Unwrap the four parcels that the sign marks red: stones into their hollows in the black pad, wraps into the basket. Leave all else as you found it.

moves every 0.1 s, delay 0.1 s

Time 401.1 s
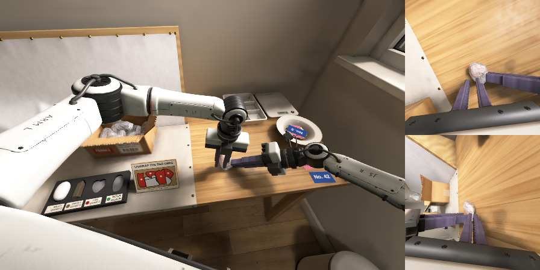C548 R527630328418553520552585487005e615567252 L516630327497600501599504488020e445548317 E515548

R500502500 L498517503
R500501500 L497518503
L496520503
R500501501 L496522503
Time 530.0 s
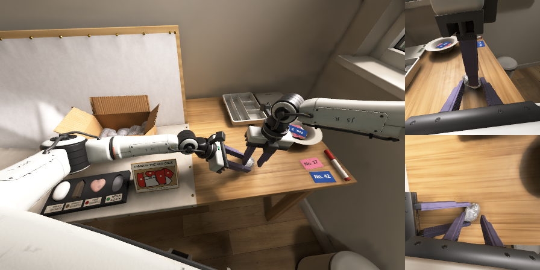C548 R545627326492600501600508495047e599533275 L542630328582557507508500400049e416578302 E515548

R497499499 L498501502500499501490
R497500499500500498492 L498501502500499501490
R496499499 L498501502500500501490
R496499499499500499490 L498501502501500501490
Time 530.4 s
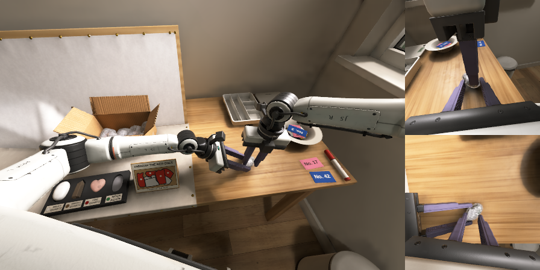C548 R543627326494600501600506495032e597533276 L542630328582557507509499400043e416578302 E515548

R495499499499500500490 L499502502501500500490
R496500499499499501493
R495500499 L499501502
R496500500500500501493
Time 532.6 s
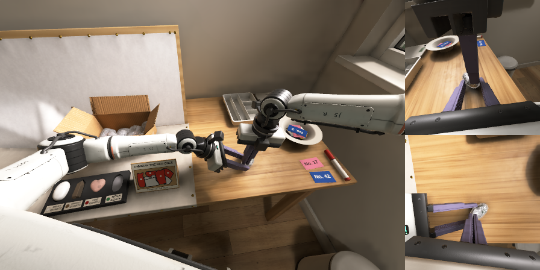C548 R539624327493600501600507494002e595532277 L541630329582557507509500400042e415577302 E515548

R497488502
R497490502
hold
hold
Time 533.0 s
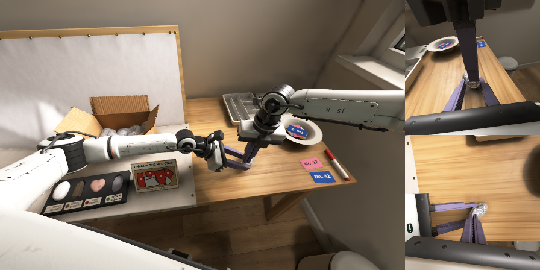C548 R539622327493600500600507494002e595531277 L541629329582556507509500400042e415577302 E515548

hold
R500491502 L501506499
R504487503 L501507499
R506485503 L501507498
R506486503 L501508498499500502500
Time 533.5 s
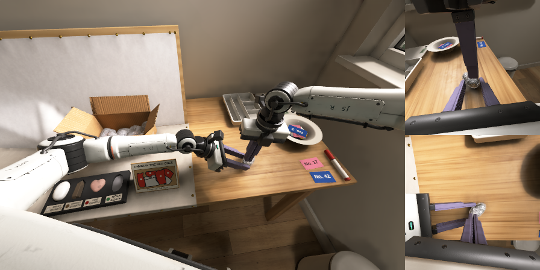C548 R541620327492600500600508494002e596530276 L541629329583556507509500400042e415578302 E515548

R504488504
hold
R500489502 L498510497
hold
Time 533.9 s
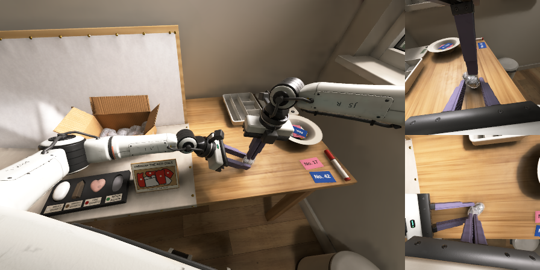C548 R542618328492600500600508494002e598530275 L542629330583555508509500400041e415578302 E515548

hold
hold
hold
hold
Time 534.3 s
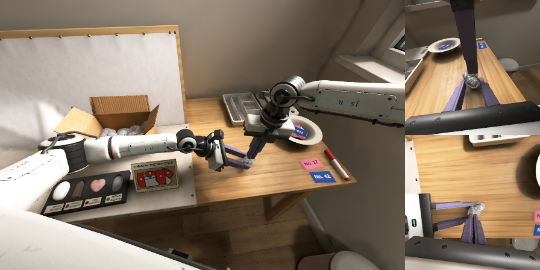C548 R542617328492600500600508494002e598529275 L542628330583555508509500400041e415578302 E515548

R503493501 L497513496
R507491500 L496515496
R510490500 L495517496500501504490
R510490500 L494518496
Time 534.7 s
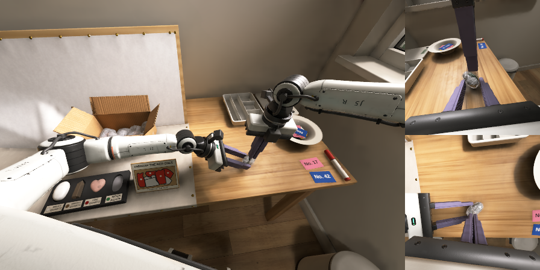C548 R544616327491600500599509495002e599529275 L542629330584554508509500400040e415578302 E515548

R507491501 L494518496
R504491501
hold
hold
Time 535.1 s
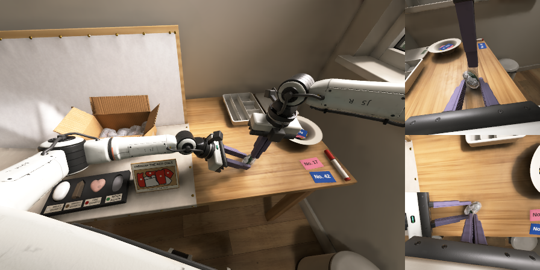C548 R545615327491600500599509495002e600528273 L542629330584554508509500400039e415578301 E515548

hold
hold
R502495502500502501500 L494515496499496505500
R502498501501504502500 L495512496499492505500
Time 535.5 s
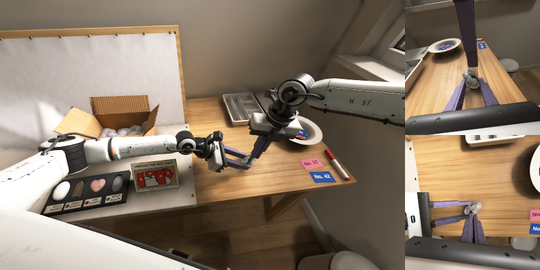C548 R545615327491600500599509495002e600528273 L542629330584554509510500401039e415578301 E515548

R502500500501505503500 L496510496499490505500
R502501500501505503500 L497507497499489504500
R502503500501505503500 L497504498499489503500
R502505499500505503500 L498503499500489502500
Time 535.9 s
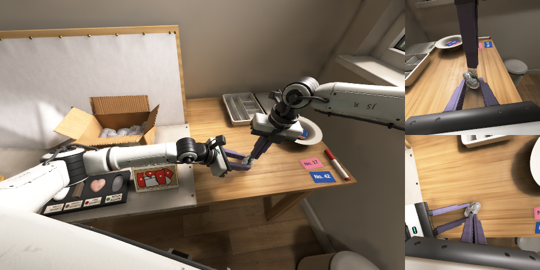C548 R545617328486599502598514488002e602530272 L541629329580556521525500403039e414584297 E515548

R501506498500505503500 L498502498500489502500
R501507497500505503500 L498502498500489501490
R501508497501504503500 L498501498500489500500
R500509498501504503500 L499500498500489500500
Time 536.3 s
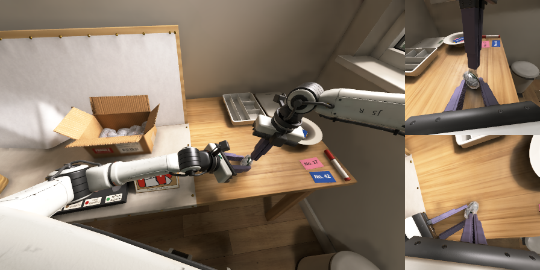C548 R546619327481598504596519481002e605532270 L540630328575557533540500408038e416592290 E515548

R500508498500504503500 L500500499500490500500e513525471
R500507498500504503500 L502498499500493499500e526540444
R500506499500503502500 L498500499500496500500e531539435
L496502501e519520460
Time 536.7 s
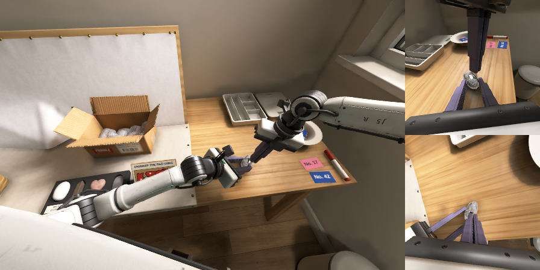C548 R545622327477597506594524476002e608534268 L541630328571557542551499414037e423605275 E515548

L498502501500499500500
R500501500
hold
R501501500500501501500 L499501500500500501521
R501503501501501503500
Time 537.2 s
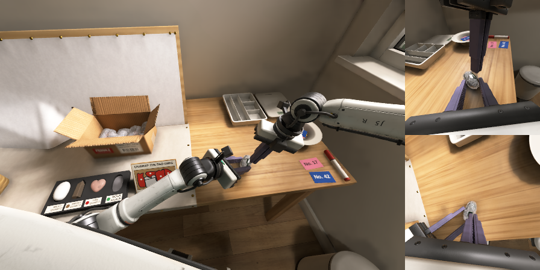C548 R545623327477597506594524475002e608534268 L540630328570557543552500415037e428610265 E515548

R502505501502501504500
R503505502502502505500 L500501500
R502505502502502506500
R502506502501502506500
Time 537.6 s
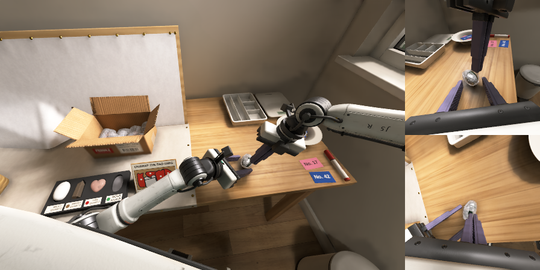C548 R546624327472596508592530474002e611537266 L539631328570558543552500415058e428610265 E515548

R502507501502502506500 L498497499
R502507500502502507500 L492491495
R500507500502502507500 L488488494497499500478
R500507500503502507500 L487489497490497501500
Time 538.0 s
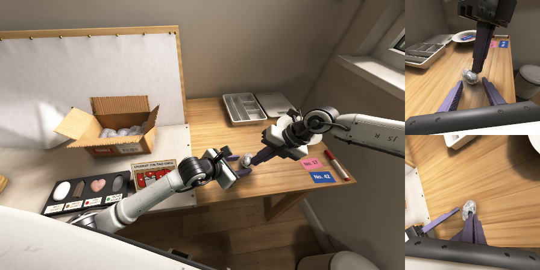C548 R547627327463592512588539472002e614541262 L538629327570557543552500415058e426610264 E515548

R500507499503502507500 L489492501484495503500
R500506499502501506500 L493495504480493504500
R500504499501501504500 L496498507477492504500
L496499507475492504500
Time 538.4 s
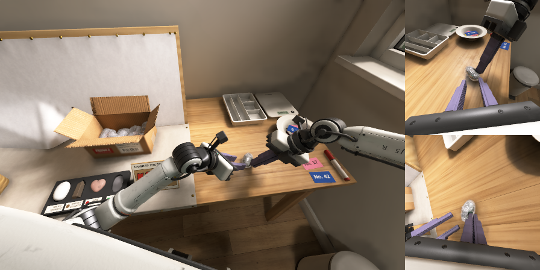C548 R547630327454587516583549472002e617545257 L533625327565568534558484420036e429608269 E515548

R499502500 L496498507475492504500
L497497507476492505500
L497497506476492505500
L497497506476492504500
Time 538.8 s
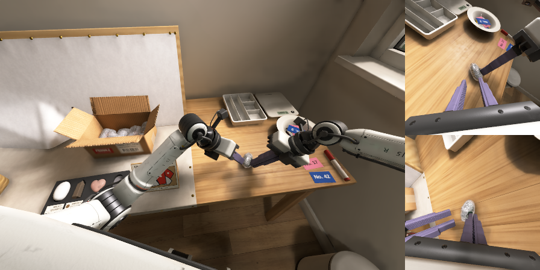C548 R547630327453586517582550471002e618546257 L532624330557581513569461439036e440604280 E515548

L497497506476492504500e523485519
L498498504476492504500e522483518
L503500501481494504500e512483518
L509505499490497502500
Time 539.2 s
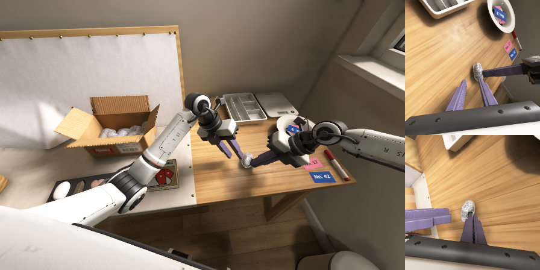C548 R547630327453586517582550471002e618546257 L530623332552584488578447466036e449597289 E515548

L510508498
L507505498500500500500
hold
hold
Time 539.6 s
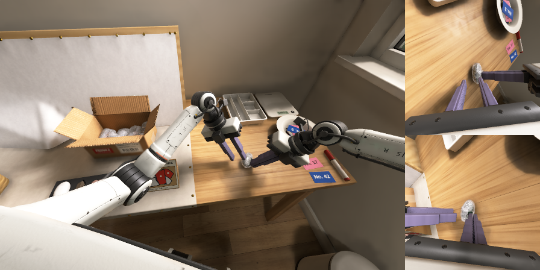C548 R547630327453586517582550471002e618546257 L534625331551584482580446473036e452594291 E515548

hold
L506502500500502500497
L512505500500503500500
L512507499500502500500
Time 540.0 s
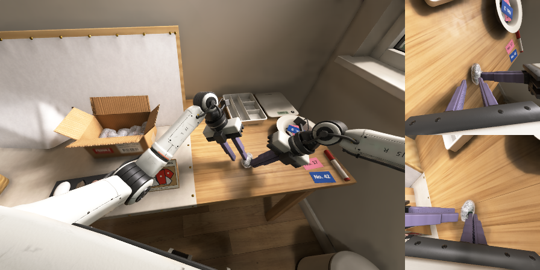C548 R547630327453586517582550471002e618546257 L536626331551584481579446471036e453594292 E515548

L508508498
L504508498
L501508499500500500496
L500508500
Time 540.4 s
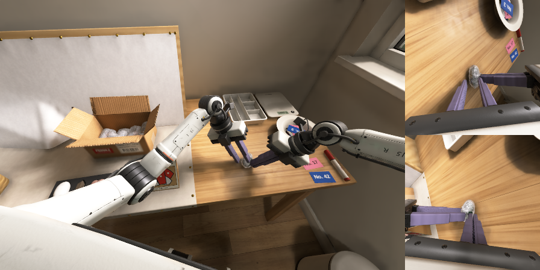C548 R547630327453586517582550471002e618546257 L539629331551584480578446470029e455593292 E515548

L499508500500500501495
L497507500
L496507501500500501490
L495506501
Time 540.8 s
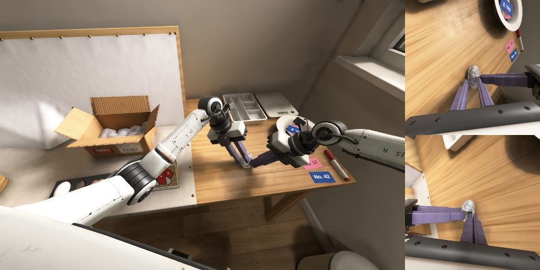C548 R547630327453587517582550471002e618546257 L539629331552583481578445470020e455594292 E515548

L496507501499499502491
L497507501
L498508500499500502494
L499508499500500502495
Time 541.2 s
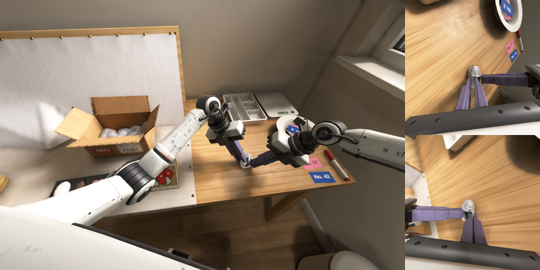C548 R547630327453586517582550472002e618546257 L538629332552583481578445470003e454594292 E515548

L501508498
L503507498
L504506497
hold
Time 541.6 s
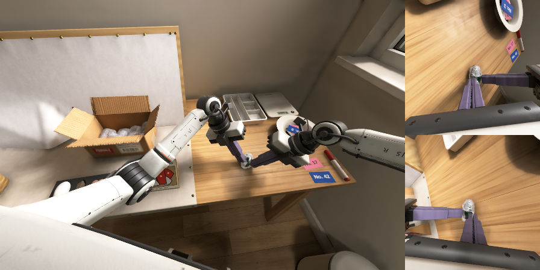C548 R547630327453587517582550471002e618546257 L538629332552584481578445470001e454594292 E515548

hold
hold
hold
hold
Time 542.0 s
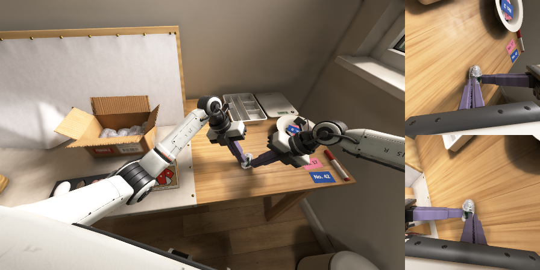C548 R547630327453587517582550471002e618546257 L538629332551584481578445470001e455594292 E515548

hold
L500501501500500500500
hold
L501502500
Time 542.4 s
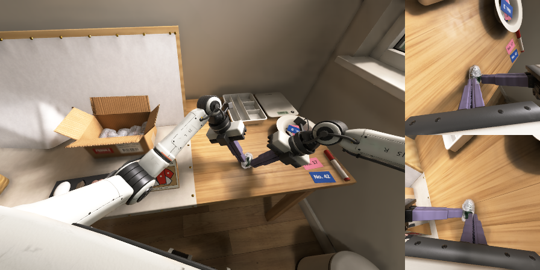C548 R547630327453587517582550471002e618546257 L538629332552584482578445470001e454594292 E515548

hold
L500500500500500500500
hold
hold
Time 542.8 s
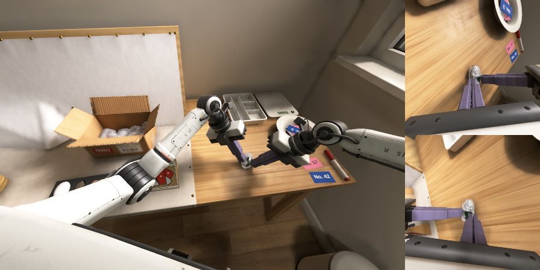C548 R547630327453587517582550471002e618546257 L538628332552584482578445470001e454594292 E515548

hold
hold
R499502500500500501500 L501505499499500500507
R499502500501500503500 L501507497498500499511
R500502500501500504500 L502506497497500498500
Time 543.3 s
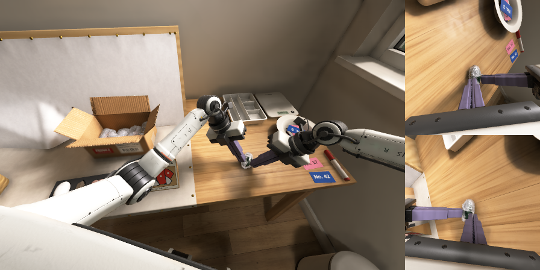C548 R547630327453586517581550471002e618546256 L538629332552584482578445470002e454594292 E515548

R499502500502500505500 L504504497497501497509
R498502501502500505500 L505502496
R498502501502499506500 L505502496499500500504
R498502501502499506500 L505502496501500502500
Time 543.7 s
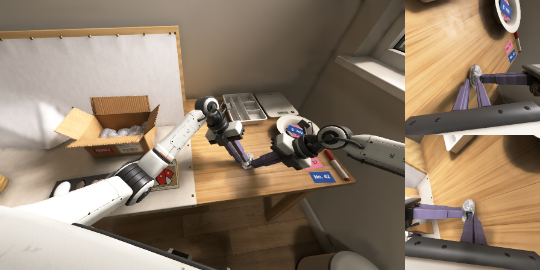C548 R548630327447583519578556472002e620549253 L538629332554581479576442472018e454594291 E515548

R498502501501500505500 L505501497502501506500
R498502501501500505500 L504501498503501510500
R498501501502500505500 L504502498504500512500
R498501500502500505500 L503504498505500514500
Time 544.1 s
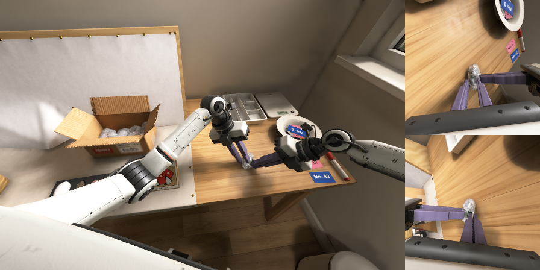C548 R548630327441578521574562474002e621552251 L540629331548586482580449470022e456592293 E515548

R497501501502500504500 L502505498505501514500
R498501501 L501506499503501509500
R498501501500499501500
L500506499499500502500
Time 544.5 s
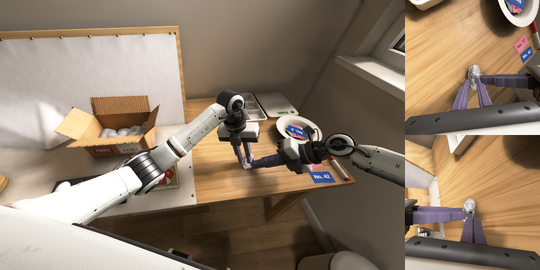C548 R548631327437575523570567475002e622554249 L540628331533594488587465466022e461588295 E515548

hold
hold
hold
L500507498499500499490
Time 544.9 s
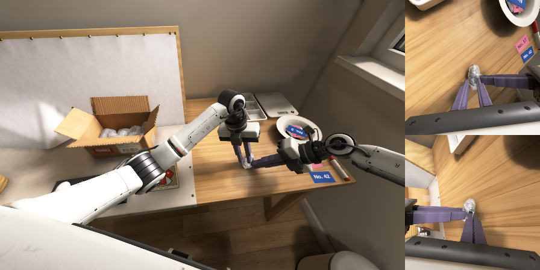C548 R548631327437574522570567476002e622554249 L540628331532594488588465467022e462587295 E515548

L499507498498500497490
L499507498497500496490
L499507499497500496500
L499507499497500496500
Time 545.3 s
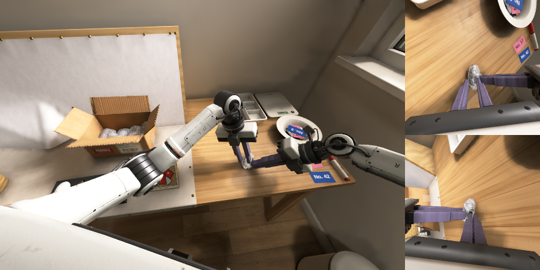C548 R548631327437574522570567476002e622554249 L540628331537592486586460468022e460589295 E515548

L500508499497500496493
L500507499498500497493
L500507499498500499493
L500507499498500499500
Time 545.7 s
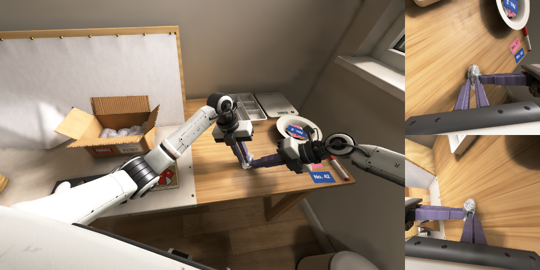C548 R548630327437574522570567476002e622554249 L540628331544589484583454469014e457591294 E515548

L501507499499501499500
L501507499499501499500
L501507498498500499500
hold
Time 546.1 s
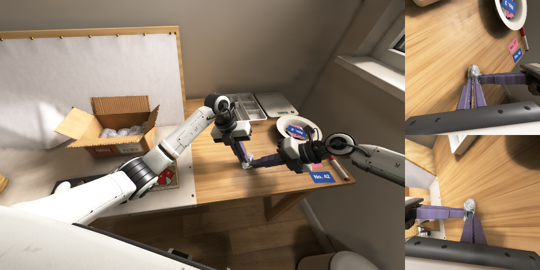C548 R548630327437574523570567476002e622554249 L540628331546587483581451469006e456591294 E515548

hold
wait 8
L500506499
L500505499
L500505499500500501490
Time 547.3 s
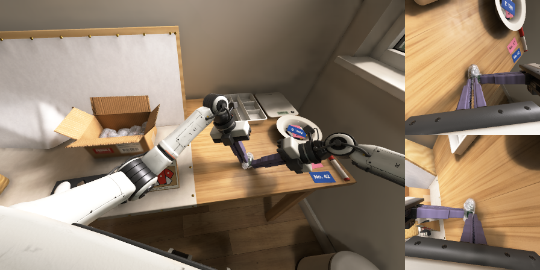C548 R548630327437574523570567476002e622554249 L540628331547586482581450469006e456592293 E515548

hold
hold
hold
hold
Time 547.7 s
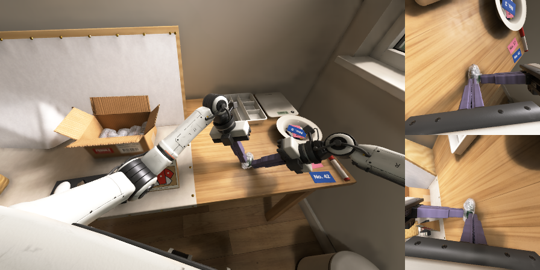C548 R548630327437574523570567476002e622554249 L539628331547587483581450469000e456592293 E515548

hold
hold
L500499499499500500522
L499494499
L505489498
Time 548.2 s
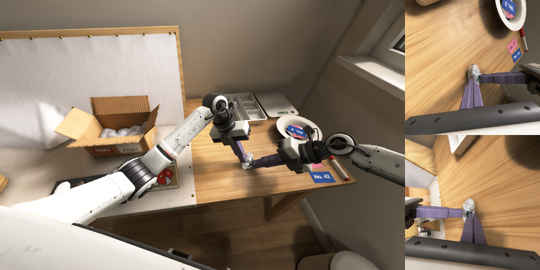C548 R548630327437574522570567476002e621554249 L539628331547587482581450470000e455592293 E515548

L512487496
L512492496
L506499497
L503503498
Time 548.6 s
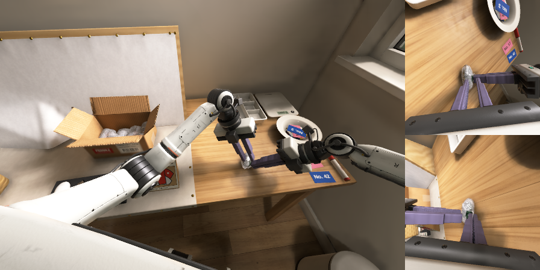C548 R547631327437574522570567476002e621554249 L543624329546587482581450470022e458590294 E515548

L503505499
L503506499
L502506499
L500507499
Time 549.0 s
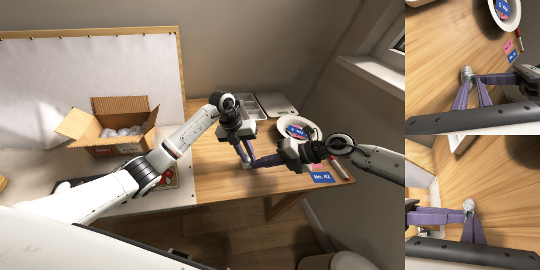C548 R548631327437574522570567476002e621554249 L544625329546587483581450470022e459590294 E515548

L498508500
L497508500
L496509501
L496510501499501501500
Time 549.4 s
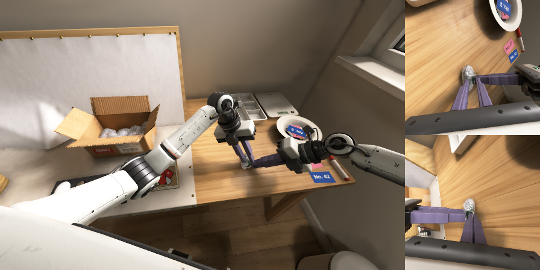C548 R547630327437574522570567476002e622554249 L543626330547587483581450469022e458591294 E515548

L496510501500500503500
L496511501501500505500
L497512500501500507500
L498512500502500508500
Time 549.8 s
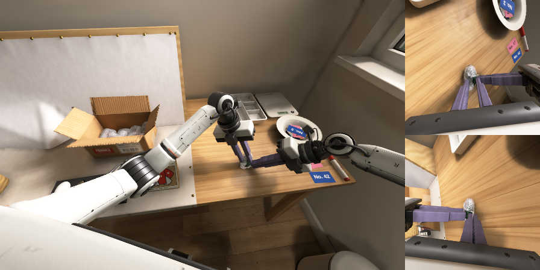C548 R547630327437574522570567476002e622554249 L541627331543589484583454468021e458590294 E515548

L499512499502500508500
L501509498501500505500
L500508498500500503500
hold
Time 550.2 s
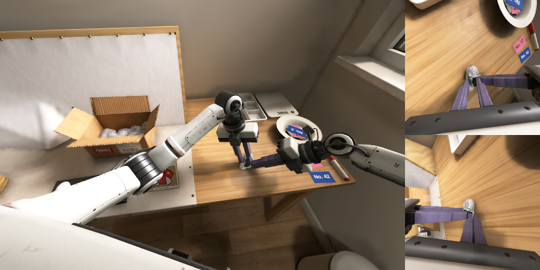C548 R548630327437574522570567476002e622554249 L541629331536593487587462467023e460588296 E515548

hold
L500508498499500501495
hold
hold
hold
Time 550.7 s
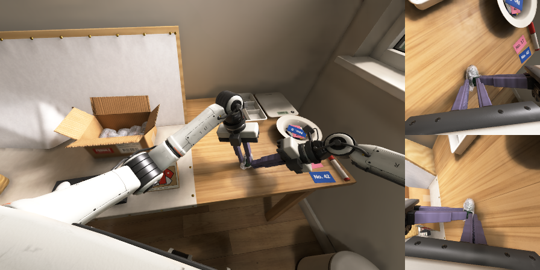C548 R548630327437574522570567476002e622554249 L541628331535593488587463467018e460588296 E515548

L500509498498501499494
L499509498496501495500
L500508498495500492493
L499508499495500491500
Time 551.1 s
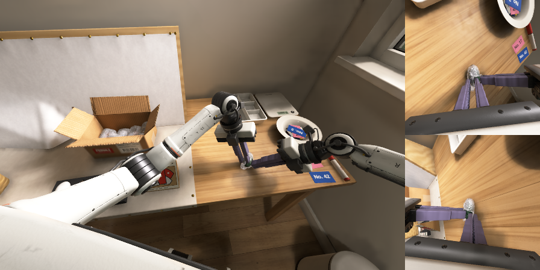C548 R548630327437574523570567476002e622554249 L540629331540591485585458468008e459589295 E515548

L501507498495500489500
L500507498495500489500
L500507499495501490500
L500508499495501491500
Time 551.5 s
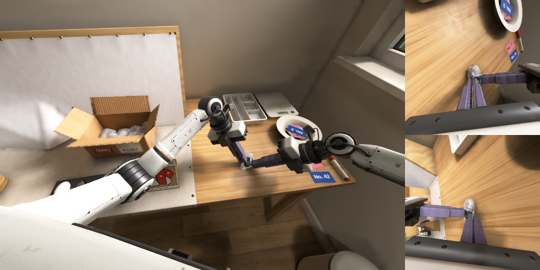C548 R548630327437574523570567476002e622554249 L539629331554582480577443471005e453593293 E515548

L499507499496500492500
L499507499497500495500
L500507499498500497500
hold
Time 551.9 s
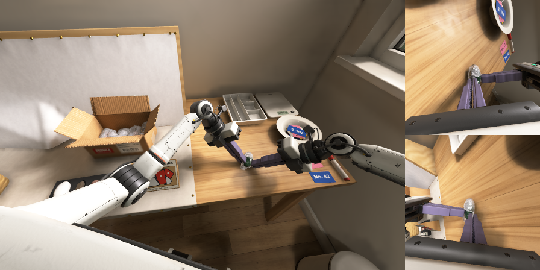C548 R548630327437574523570567476002e622554249 L539630331562575477570434473005e450595291 E515548

hold
L501506498
hold
hold
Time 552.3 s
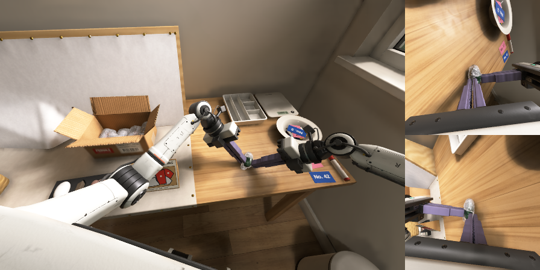C548 R548630327437574523570567476002e622554249 L539630331563574477569433474005e450596290 E515548

hold
L498507499502500509511
L496508499505500516515e511493506
R500503500 L494508500506500518500
R501503500 L492508502506500518500
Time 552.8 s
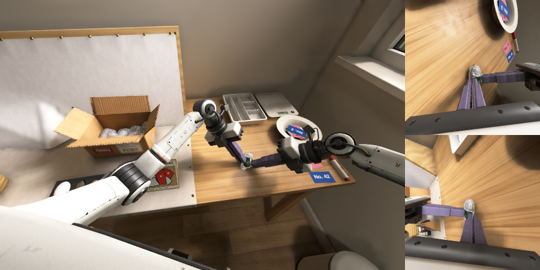C548 R547630327437574523570567476002e622554249 L538630331555581480576441471005e452594292 E515548

L491508503505500518500
R500502500 L493505502505500517500e511485512
L492507502505500516500e507483513
R501502500 L491509503505500515500e506483512
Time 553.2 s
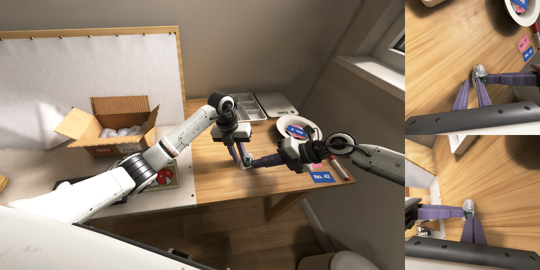C548 R548630327437574522570567476002e622554249 L536630332534593487587464467021e456589296 E515548

R502503500 L492511503504499513500e506487509
L492513503503499511500e505491506
R502503500
hold
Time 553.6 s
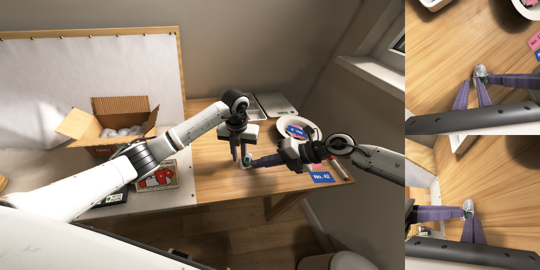C548 R548630327437574523570567476002e622554249 L535630333520598493591479464021e459583301 E515548

hold
hold
hold
hold
